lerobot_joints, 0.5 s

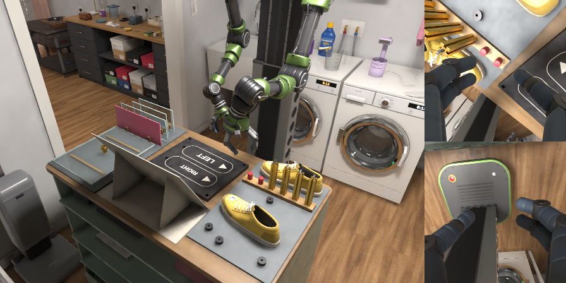R joints -5 -34 95 44 -65 75, 188 -142 832, 0 -1 -100, 0 -100 1, 50, tips 0 -34 146, 12 33 146, -12 33 146. L joints -2 16 92 20 -94 126, 561 199 1068, -14 24 -96, 48 -83 -28, 45, tips 0 32 145, 12 -31 146, -12 -31 146. Torso joints 842. Base. Camera 1422 671 1748, -68 -48 -55, -58 81 0
{"right_j1.pos": -5.0, "right_j2.pos": -33.6, "right_j3.pos": 95.3, "right_j4.pos": 44.3, "right_j5.pos": -65.5, "right_j6.pos": 74.7, "right_grip.pos": 39, "right_thumb_x.pos": 0.0, "right_thumb_y.pos": -33.9, "right_thumb_z.pos": 145.7, "right_index_x.pos": 11.5, "right_index_y.pos": 32.9, "right_index_z.pos": 146.5, "right_middle_x.pos": -11.5, "right_middle_y.pos": 32.9, "right_middle_z.pos": 146.5, "left_j1.pos": -2.0, "left_j2.pos": 16.0, "left_j3.pos": 91.7, "left_j4.pos": 20.0, "left_j5.pos": -94.2, "left_j6.pos": 126.0, "left_grip.pos": 36, "left_thumb_x.pos": 0.0, "left_thumb_y.pos": 31.8, "left_thumb_z.pos": 145.4, "left_index_x.pos": 11.5, "left_index_y.pos": -30.7, "left_index_z.pos": 146.4, "left_middle_x.pos": -11.5, "left_middle_y.pos": -30.7, "left_middle_z.pos": 146.4, "t1.pos": 841.9, "forward.pos": 0.0, "left.pos": 0.0, "turn_left.pos": 0.0}

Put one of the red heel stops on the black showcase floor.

{"right_j1.pos": -4.8, "right_j2.pos": -33.5, "right_j3.pos": 95.2, "right_j4.pos": 44.3, "right_j5.pos": -65.6, "right_j6.pos": 74.5, "right_grip.pos": 40, "right_thumb_x.pos": 0.0, "right_thumb_y.pos": -34.2, "right_thumb_z.pos": 146.0, "right_index_x.pos": 11.5, "right_index_y.pos": 33.2, "right_index_z.pos": 146.5, "right_middle_x.pos": -11.5, "right_middle_y.pos": 33.2, "right_middle_z.pos": 146.5, "left_j1.pos": -2.1, "left_j2.pos": 16.1, "left_j3.pos": 91.5, "left_j4.pos": 20.0, "left_j5.pos": -94.1, "left_j6.pos": 126.0, "left_grip.pos": 36, "left_thumb_x.pos": 0.0, "left_thumb_y.pos": 32.0, "left_thumb_z.pos": 145.4, "left_index_x.pos": 11.5, "left_index_y.pos": -31.1, "left_index_z.pos": 146.5, "left_middle_x.pos": -11.5, "left_middle_y.pos": -31.1, "left_middle_z.pos": 146.5, "t1.pos": 826.5, "forward.pos": -0.2, "left.pos": -0.2, "turn_left.pos": 0.0}
